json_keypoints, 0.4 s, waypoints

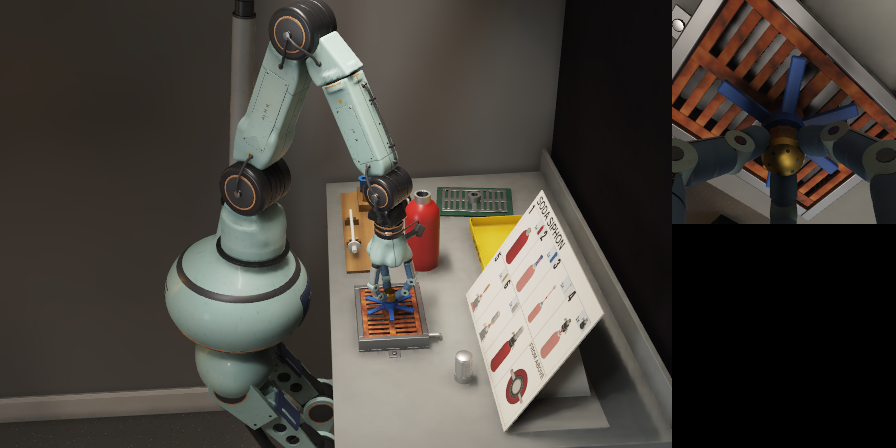R 253 -160 80, 0 0 -100, 20 -98 0, 20, tips 0 -18 146, 15 8 146, -16 9 146. Base. Camera 169 -1586 1124, -1 85 -52, 100 -1 -5
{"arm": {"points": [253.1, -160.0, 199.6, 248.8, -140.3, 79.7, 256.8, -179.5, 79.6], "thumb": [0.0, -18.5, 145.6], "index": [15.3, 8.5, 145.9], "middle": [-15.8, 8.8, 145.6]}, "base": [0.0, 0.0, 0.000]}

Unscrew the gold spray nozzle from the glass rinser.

{"arm": {"points": [252.2, -159.3, 200.6, 240.8, -153.7, 80.7, 263.2, -165.2, 80.6], "thumb": [0.0, -1.7, 136.7], "index": [-6.9, -3.9, 131.1], "middle": [6.4, -3.2, 131.0]}, "base": [0.0, -0.1, 0.000]}
